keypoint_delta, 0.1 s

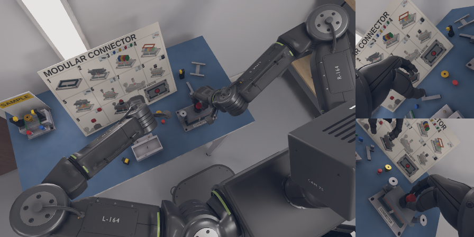R 112 749 337, 0 100 0, -65 0 76, 18, tips 13 23 106, 20 54 106, 6 54 106, -8 34 55, -18 33 50. L -96 735 301, 0 100 0, 34 0 -94, 45, tips 13 -11 104, 20 -68 105, 5 -68 105, -8 -34 55, -18 -33 50. Base. Camera 1711, 4 94 35, 100 -4 0

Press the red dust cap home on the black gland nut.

R500500500490500512511500487t502517494i498493497m499493496r500500498l501500498 L500500500502500496499500504t500500500i500500500m500501500r500500500l500500499 B500500500
